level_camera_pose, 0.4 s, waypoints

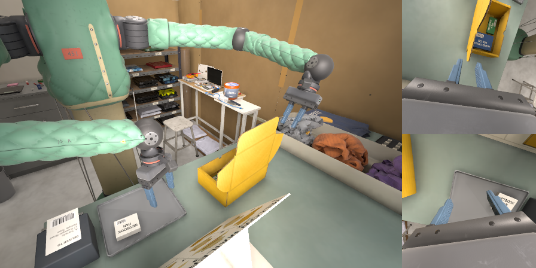R -122 470 414, 12 98 -13, -47 -5 -88, 79. L 328 319 616, -38 89 -26, -64 -5 77, 30. Base. Camera 560, 0 51 86, 100 0 0
R470617353512598487453495412079 L582580404462589474436495577030 B500500500

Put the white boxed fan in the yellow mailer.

R457621346513598483430497429079
